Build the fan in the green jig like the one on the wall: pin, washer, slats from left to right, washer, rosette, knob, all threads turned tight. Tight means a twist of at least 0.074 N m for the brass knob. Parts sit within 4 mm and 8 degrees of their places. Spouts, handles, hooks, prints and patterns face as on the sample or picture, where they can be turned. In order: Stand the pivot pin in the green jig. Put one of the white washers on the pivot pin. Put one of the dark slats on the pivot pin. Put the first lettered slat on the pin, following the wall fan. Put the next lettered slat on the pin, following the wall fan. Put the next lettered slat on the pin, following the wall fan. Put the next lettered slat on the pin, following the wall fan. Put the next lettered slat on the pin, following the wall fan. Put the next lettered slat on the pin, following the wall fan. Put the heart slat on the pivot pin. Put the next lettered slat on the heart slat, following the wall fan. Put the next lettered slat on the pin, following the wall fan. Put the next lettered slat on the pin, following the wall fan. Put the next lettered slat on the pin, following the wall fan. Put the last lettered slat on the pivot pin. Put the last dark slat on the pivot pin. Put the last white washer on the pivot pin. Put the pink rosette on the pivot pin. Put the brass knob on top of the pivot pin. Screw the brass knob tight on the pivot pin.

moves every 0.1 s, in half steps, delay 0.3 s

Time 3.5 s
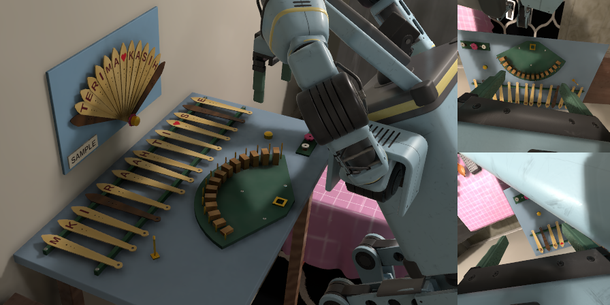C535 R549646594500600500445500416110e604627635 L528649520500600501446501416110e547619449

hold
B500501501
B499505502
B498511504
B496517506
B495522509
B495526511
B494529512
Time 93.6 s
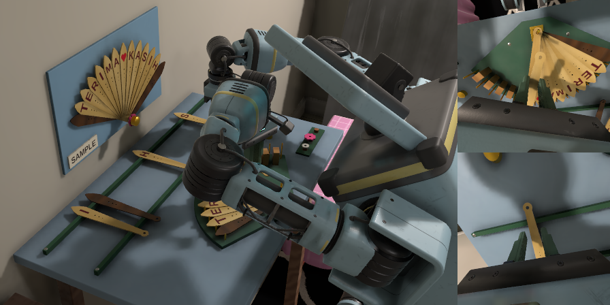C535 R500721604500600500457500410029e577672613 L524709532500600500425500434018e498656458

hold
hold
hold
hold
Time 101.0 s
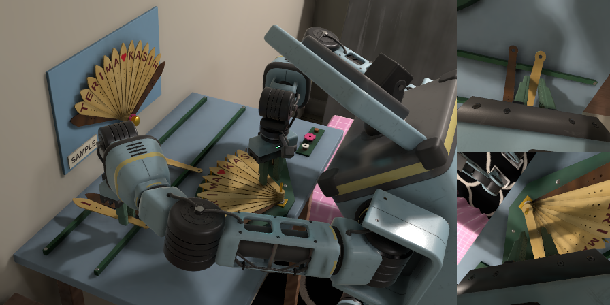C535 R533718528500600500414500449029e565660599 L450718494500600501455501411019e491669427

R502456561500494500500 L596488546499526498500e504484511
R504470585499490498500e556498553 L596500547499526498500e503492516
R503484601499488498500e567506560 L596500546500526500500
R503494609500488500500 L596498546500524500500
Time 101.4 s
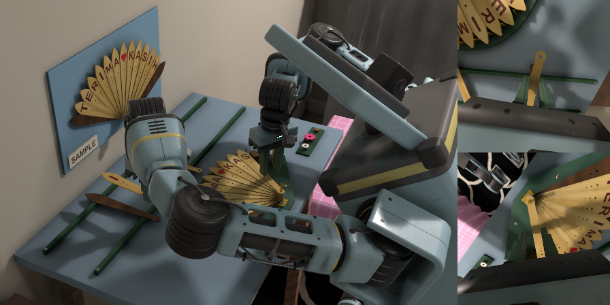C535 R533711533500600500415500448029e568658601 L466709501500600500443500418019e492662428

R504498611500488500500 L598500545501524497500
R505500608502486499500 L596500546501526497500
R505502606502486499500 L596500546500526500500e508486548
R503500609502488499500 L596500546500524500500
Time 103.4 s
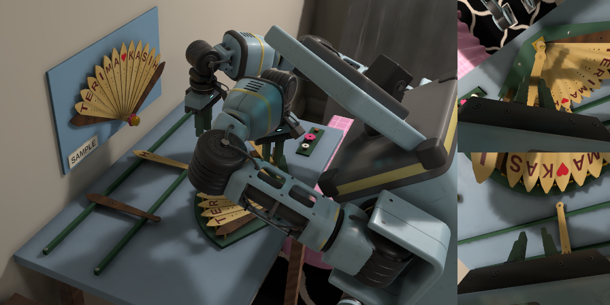C535 R488708566500600500455500411029e561664595 L534709533501600500406501466019e500657463

R495500498
hold
hold
L501502491
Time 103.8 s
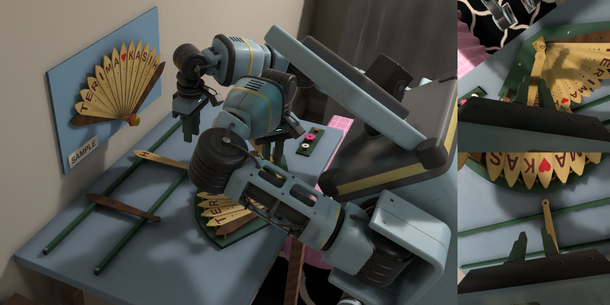C535 R482708561500600500458500409029e555664585 L534709533501600500406501466019e500656463

L505506484
L505510484
L502516489
L502524493
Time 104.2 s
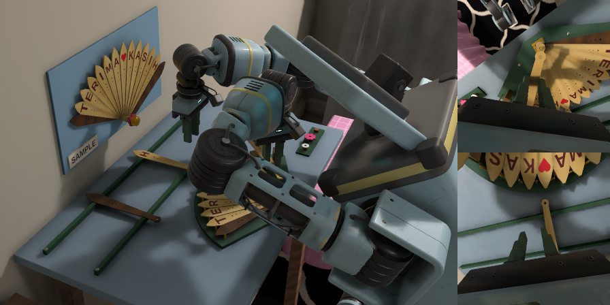C535 R482708561500600500458500409029e555664585 L534709532501600500406501466019e500656463

L501530497
L500528500
L501520502
L500512500
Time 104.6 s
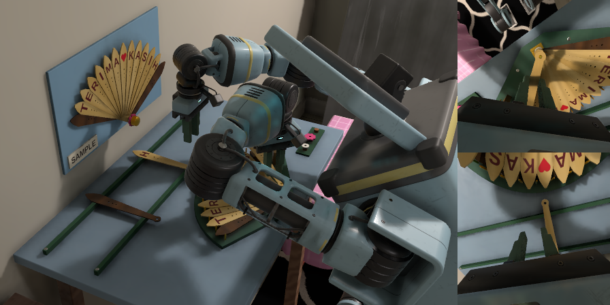C535 R482708561500600500458500409029e555664585 L535713530501600500406501466019e499658461

L500504500
hold
hold
R497506497 L500500500501500502511
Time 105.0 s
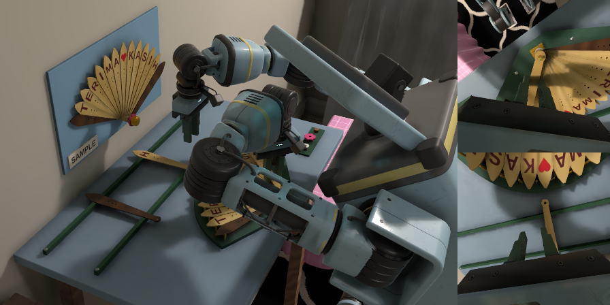C535 R482708561500600500458500409029e555664585 L535717530501600500406501466019e498660461

R493514492
R487528481500498500500 L500500500
R483540474 L500498500
R480544471 L497488499
R480542473 L490476495
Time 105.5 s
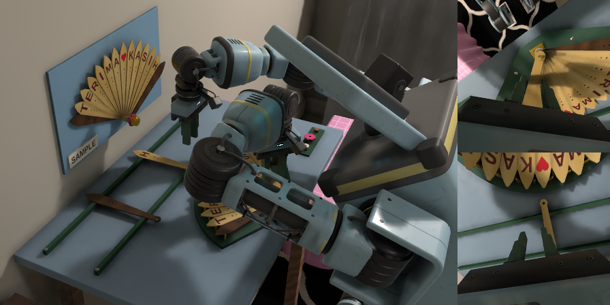C535 R481710560500600500458500409029e554665584 L535717530500600500406500466030e498660461

R486532477 L469464483500494500500
R491520486 L447460469499486498500
L426470457500480500500e484488434
L412486452500478500500e482496424
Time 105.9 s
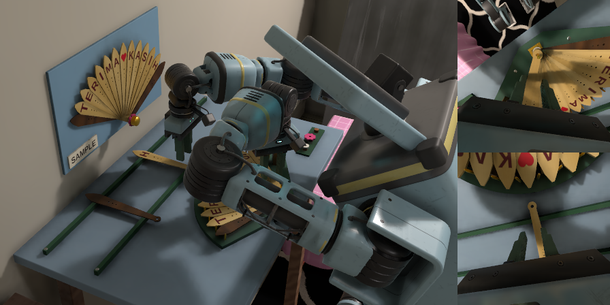C535 R477719554500600500458500409029e550670579 L533714529500600500406500466030e498659460

R500500500 L406496448500478500500e484502423
R500500500500498500500 L406500448500478500500
L404500448500476500500
R500500500 L401502451498476501500
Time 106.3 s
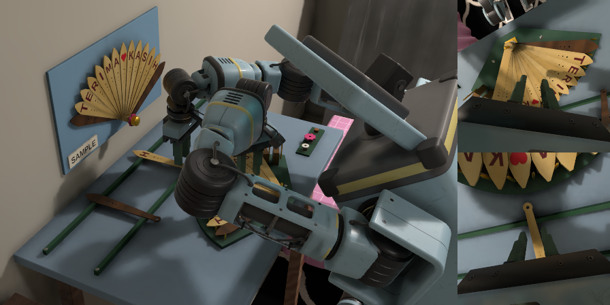C535 R477721553500600500458500409029e550671577 L517708520501600500412501453030e495657447

L399500458498474501500
L397500465500472500500
L397500476500470500500e500504481
L394502486498466501500e499502504
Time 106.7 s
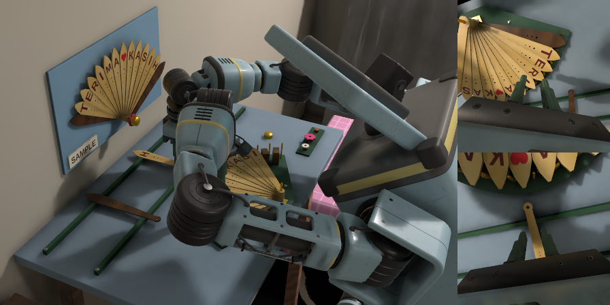C535 R477721552500600500459500409029e550671577 L496708509501600500422501438030e493660433

L396512498499466503500e498510518
L399528503501466502500e495516529
L415546506500472500500e495524529
L432554504500478500500e494528532
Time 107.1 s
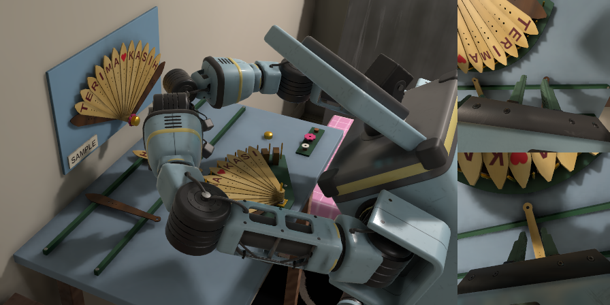C535 R477721552500600500459500409029e550671577 L473709504501600500438501421030e492662429

L456546507501484502500
L476532504501490502500
L491514503
hold
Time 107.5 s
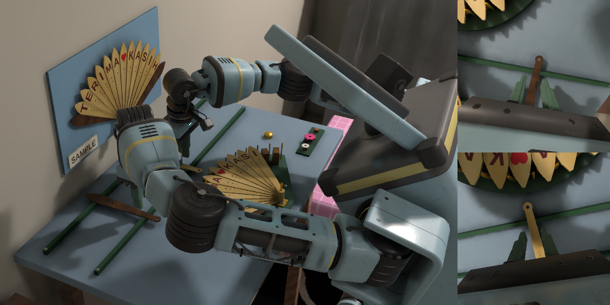C535 R476721552500600500459500409029e550671577 L456718505501600500455501411030e491666435

hold
hold
hold
hold
hold
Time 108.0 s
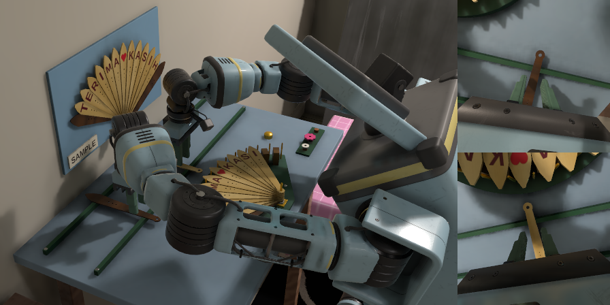C535 R477721552500600500459500409029e550671577 L454721505501600501457501410030e491669436

R500504500
R500510500
R500518500
R500522500
R500520500
R500514500
hold
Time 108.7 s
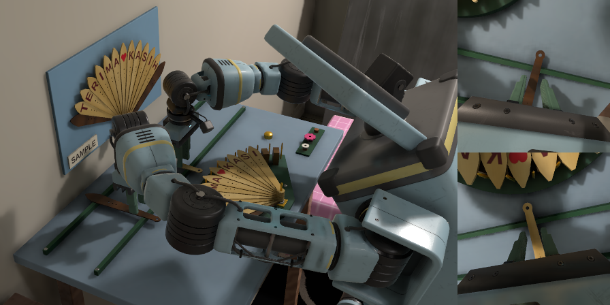C535 R477723552500600500459500409029e549672577 L454721505500600501457501410030e491669436

hold
R500500500500500500485
hold
hold
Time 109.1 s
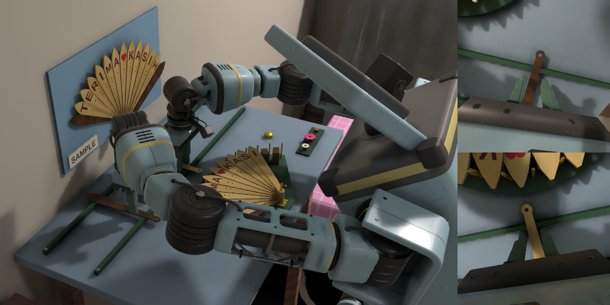C535 R477726552500600500459500409029e549674578 L454721505501600501457501410030e491669436

R500500500500500500493
hold
hold
R500488500
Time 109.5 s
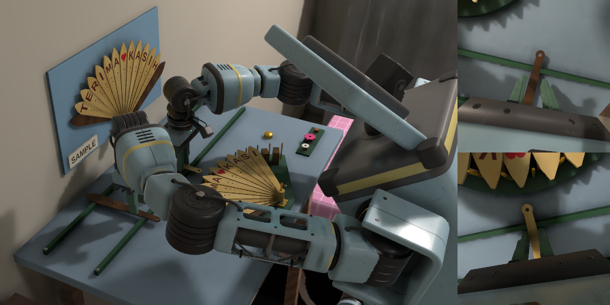C535 R477726552500600500459500409018e549674578 L454721505501600501457501410030e491669436

R502474499
R509450497500504500500
R521434493500510500500
R542432486500520500500
R561448481500528500500
R573470477500534500500
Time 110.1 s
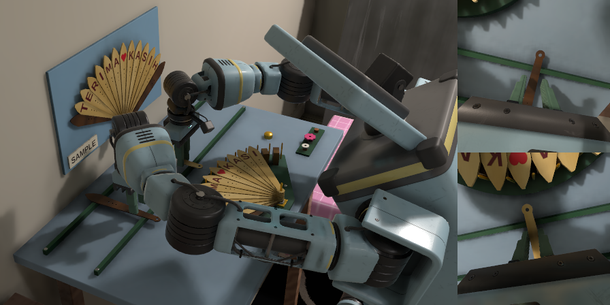C535 R477720552500600500458500409018e550671578 L454721505501600501457501410030e491669436

R574488477499536498500
R576498474499536498500
R578500474499536498500e530488538
R578502474500536500500e531482534
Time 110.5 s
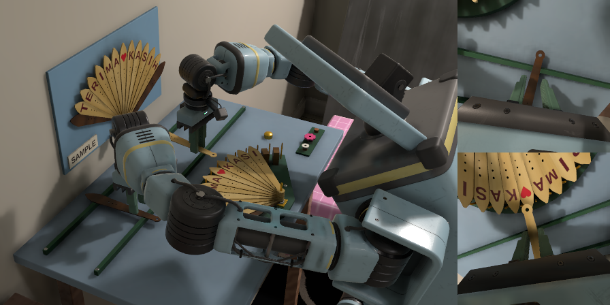C535 R489709548499600501442500419018e556664587 L454721505501600501457501410030e491669436

R576502474498536501500
R576502474497536499500
R576500474499536498500
R576500474500536500500
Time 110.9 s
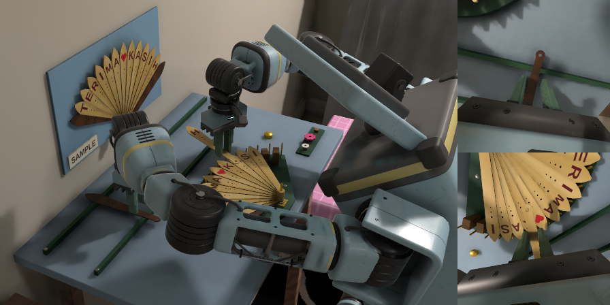C535 R505709543500600501422500437018e562661595 L454721505501600501457501410030e491669436

R576500474500536500500
R568500477499532498500
R559500482499528498500e515482507
R544500487499522498500
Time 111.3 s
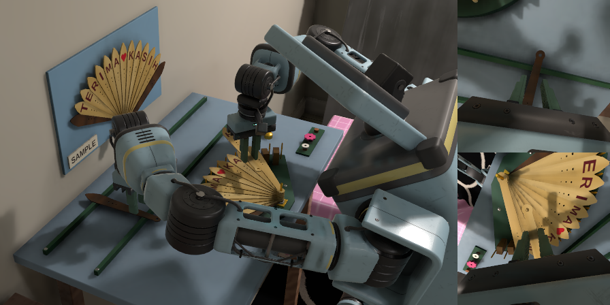C535 R522709538499600500408500460018e567659601 L454721505501600501457501410030e491669436

R527500491500514500500
R511500496
hold
hold
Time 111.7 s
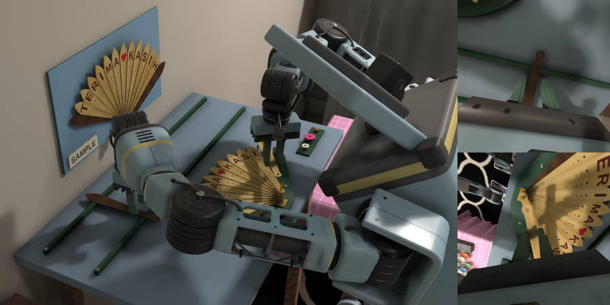C535 R535709534500600500402500480018e571655602 L454721505501600501457501410030e491669436

hold
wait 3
R501504491 L500504500
R502506482 L500510500
R502510480500498500500 L500518500
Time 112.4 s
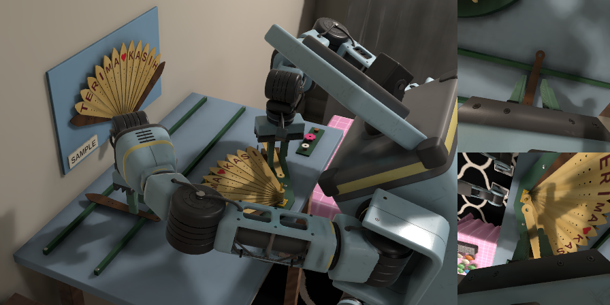C535 R536709533500600500402500482018e571655603 L454721505501600501457501410030e491669436

R501516485 L497522499
R502522493 L498518501
R499526498 L500512500500500500485
R500524500 L500506500
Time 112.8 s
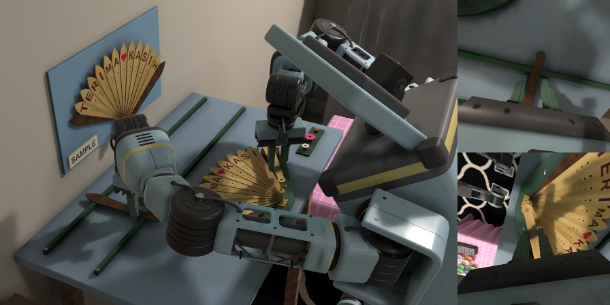C535 R537710530500600500402500482018e569655601 L454724505501600500457501410030e491670436

R500520500
R500512500 L500502500500500500493
hold
hold
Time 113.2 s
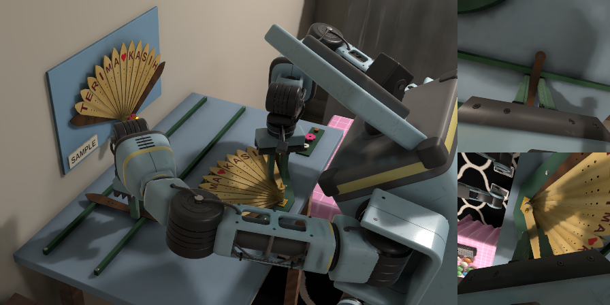C535 R537715530500600500402500482018e568658601 L454726505500600501457501410019e490671436

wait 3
R500500500500500500511 L502490499
L504476501
L512450504500504500500
R500498500 L525430511500510500500
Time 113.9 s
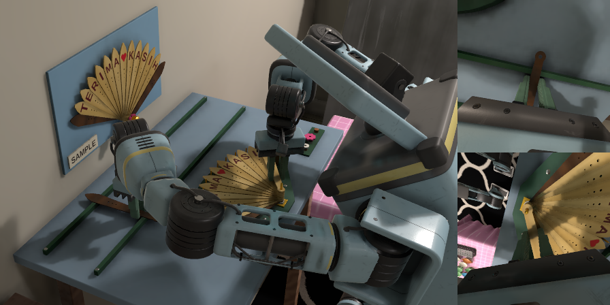C535 R537716530500600500402500482018e567659601 L454726505500600501457501410018e490671436

R501486504 L551430519500520500500e509460501
R506474511500498500500e515484507 L574448525498530501500e506462500
R519466536500490500500e534484526 L588470529498534501500
R532464563500484500500e560490551 L595486531500536500500
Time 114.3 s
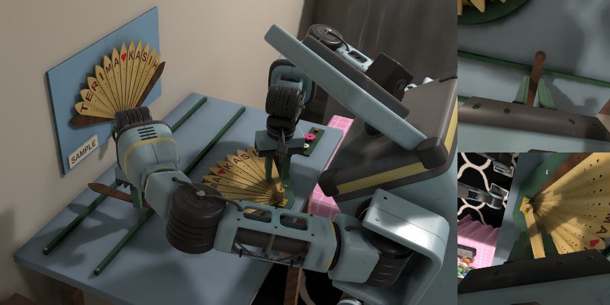C535 R537716530500600500402500482029e567659601 L457716506500600501454501411018e491667436

R544476584500480500500 L598500532499536498500
R549488595500476500500 L596500535502536499500
R553496600499474498500 L596502533502538499500
R553500600501474497500e605528561 L596500533499538498500
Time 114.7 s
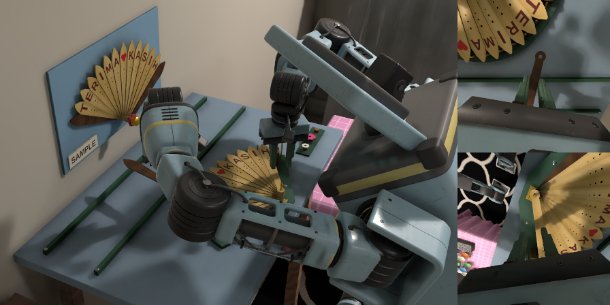C535 R540710537500600500403500475029e575656607 L475709512500600500434500424018e492661437

R553508598502476499500e610528551 L596500533499536498500
R549516595502476499500e610534543 L596498533500536500500
R542538581502480499500 L595500531500536500500
R531556561500484500500 L593500532500536500500
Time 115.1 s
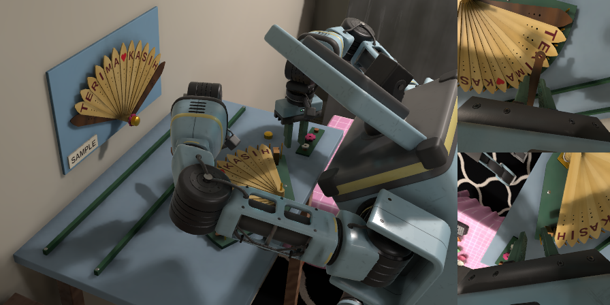C535 R551708558500600500409500458029e595662621 L495709519500600500416500445018e493661442

R519552538500490500500 L593500532500536500500e518488553
R509534520502496499500 L593500532500536500500
R505516509502498499500 L588500529501534497500
L577500527501530497500
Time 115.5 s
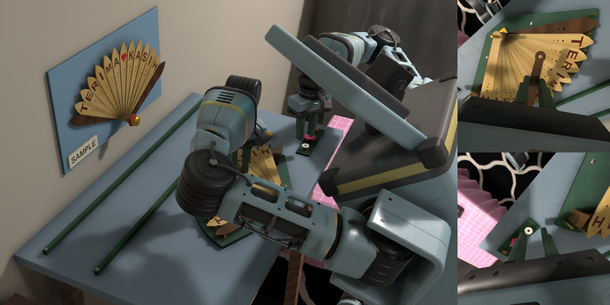C535 R560716576500600500417499445029e616671628 L516709527500600500405500470018e495660452

L555500519500522500500
L534500512500512500500
L515500506
L504500501500502500500
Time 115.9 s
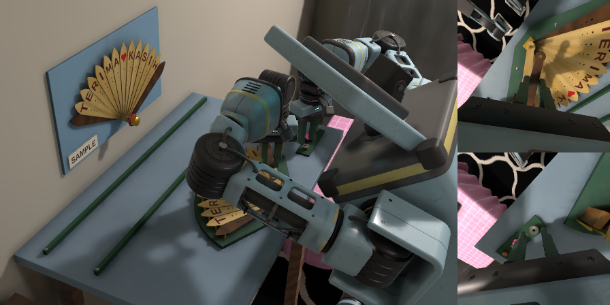C535 R561720578500600500418500443029e619674629 L535709533501600500400501495018e499658463

hold
hold
hold
hold
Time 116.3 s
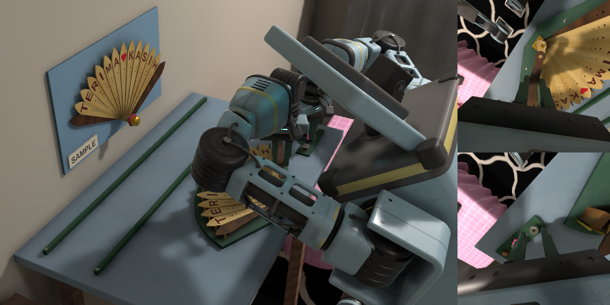C535 R561720578500600500418500443029e619674629 L539709535500600500400500501018e501658467

hold
R499504498 L499502492
R499510498 L499504484
R500518500 L498508482
R500522500 L499514485
R500518500 L500520494
R500512500500500500484 L499524498
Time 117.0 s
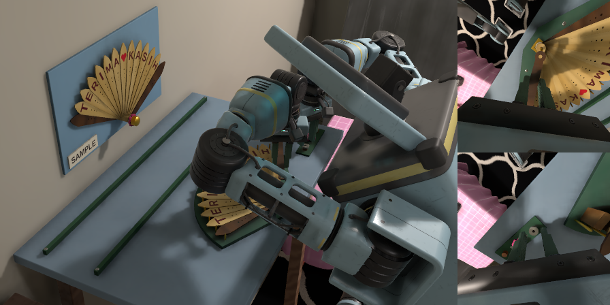C535 R561721578500600500418500443029e619674629 L539709533500600500400500501018e500658465

R500506500 L502524499e498506501
L500520500
L500512500
R500502500500500500492
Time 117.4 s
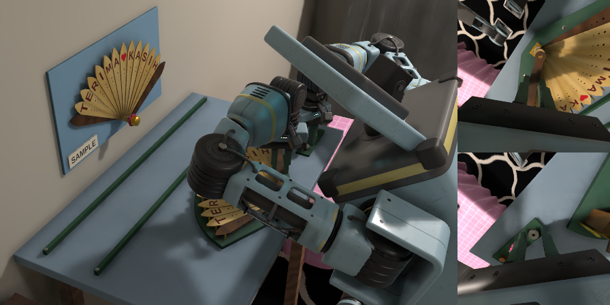C535 R561725578500600500418500443028e619676629 L539713531500600500400500501018e499660464

R500500500500500500492
hold
hold
hold
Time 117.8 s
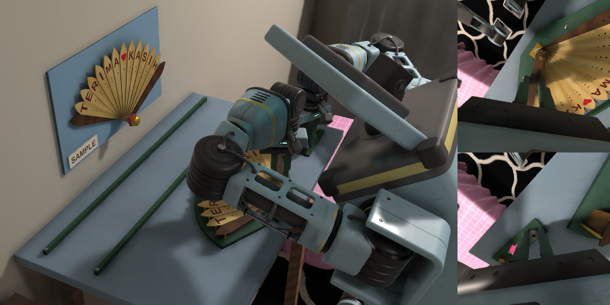C535 R561725578500600500418500443018e619675629 L539716531500600500400500501018e499661464

L500500500500500500511
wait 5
R500494500 L500494500
R500480500 L497484499
R499456496 L488470489500496500500
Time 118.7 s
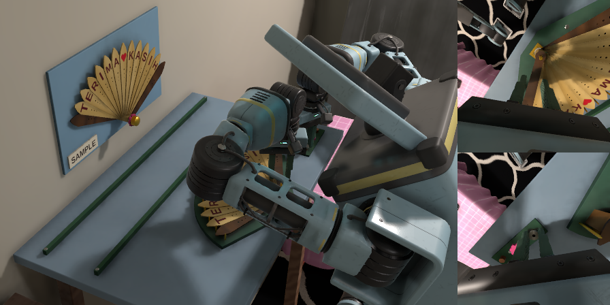C535 R561725578500600500418500443018e619675629 L539716531500600500400500501029e499661464

R496430493e490466495 L472460474500488500500
R488428470500506500500e467454490 L457458455500482500500
R474446435500514500500 L441464440500476500500
R463472409499520498500 L434472432500472500485
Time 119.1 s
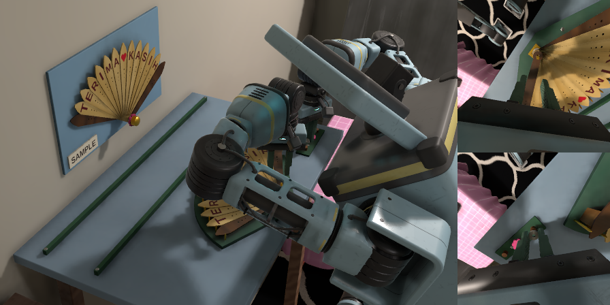C535 R561719578500600500418500443018e619674629 L537712529500600500400500499029e499660463

R457490398500522500500 L430474431500472500500e486490410
R458500396498522501500 L432480430500472500500e491494412
R458500396498522501500 L432480430500472500500e496498413
R456500397498522501500 L430480431500470500500e499502418
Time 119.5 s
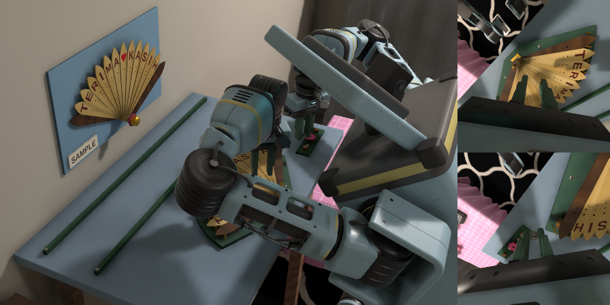C535 R555709563500600500412501452018e605664625 L525704516500600501402500480018e495657447

R456500397500522500500 L432480430498470501500e503504421
R459500400500522500500 L435480433498472501500e506502426
R464500407499520503500 L441484440500476500500e509504434
R470500426499518503500 L455486454500482500500
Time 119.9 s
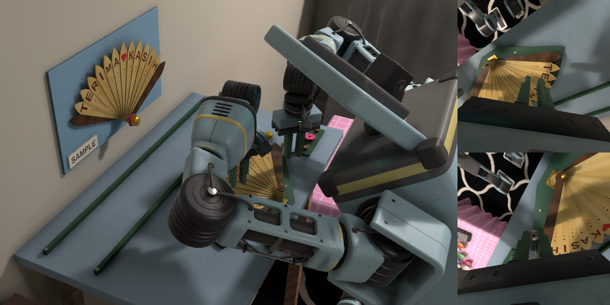C535 R546709541500600500406501467018e582658613 L510700501500600501409501459014e494656428

R479500450498512501500 L471492470498488501500
R489500474498506501500 L484494484498492501500
R497500491
R499500498
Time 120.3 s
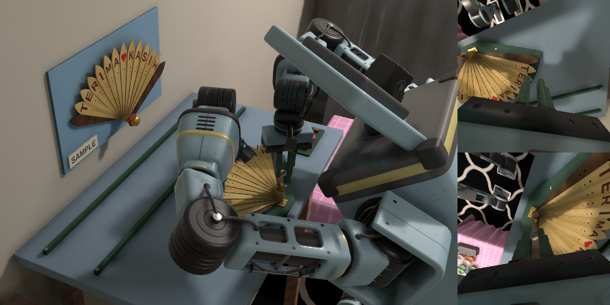C535 R539709522500600500402500481018e566653596 L499696489500600501416501445014e496657414

hold
hold
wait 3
R500504494
R502506487
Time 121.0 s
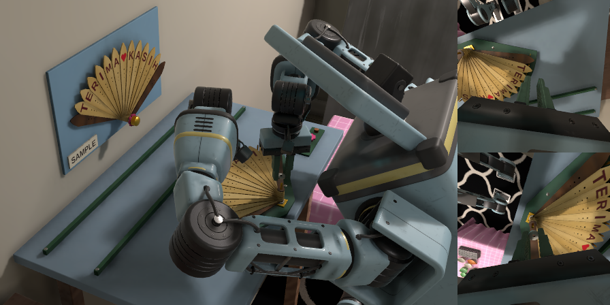C535 R539709520500600500402500483018e564653593 L497696488500600500418500443014e496657412

R502510487e494494487
R501514491
R501514496
R501512497
hold
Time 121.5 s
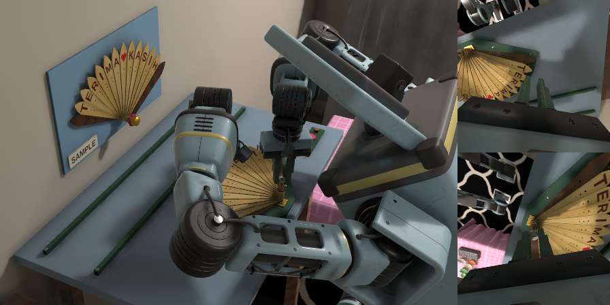C535 R539710518500600500402500482018e563653592 L497696488500600500418500443014e496657412

hold
hold
R500506500
R500514500
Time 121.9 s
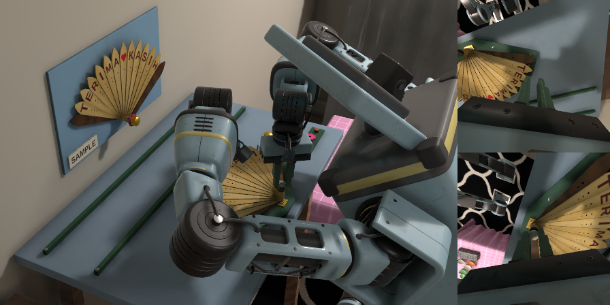C535 R539712517500600500402500482018e562653591 L497696488500600500418500443014e496657412

R500518500
R499514503
R501508502
hold
hold
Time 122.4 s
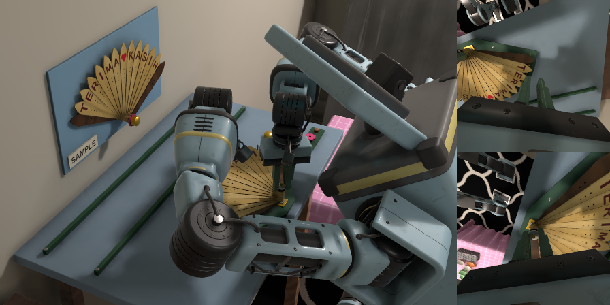C535 R539715517500600500402500483018e562655591 L497696488500600500418500443014e496657412

hold
R500500500500500500512
hold
hold
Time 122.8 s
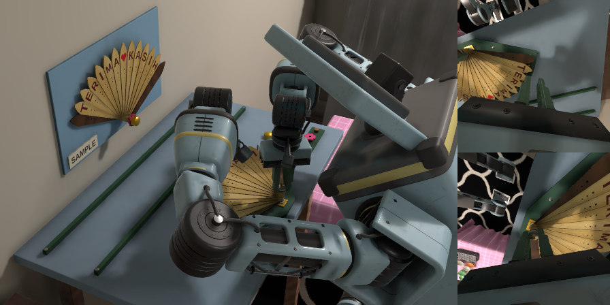C535 R539716518500600500402500483018e562655592 L497696488500600500418500443014e496657412

hold
R500494500
R501480502
R505468515500492500500
R514464535500480500500
